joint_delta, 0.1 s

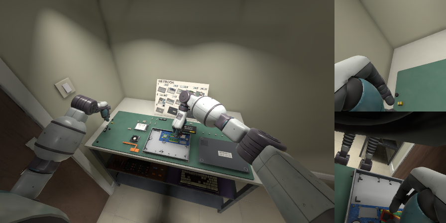R joints 72 9 -71 57 95 -101 -107, 656 56 66, -4 -4 -100, -91 42 2, 6, tips 24 38 134, 27 74 136, 9 55 79. L joints 15 42 8 109 24 -79 30, 624 550 149, 7 3 -100, -90 -43 -8, 2, tips 22 -42 153, 24 -74 155, 9 -55 92. Torso joints 554. Base. Head 13 41. Camera 130 19 722, 74 17 -65, 22 -98 0

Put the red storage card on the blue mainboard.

R533505403516531468388494t500505498i500495498m500500500 L500500500500500500500499t500500500i500499500m500500500 B500500500 E500500
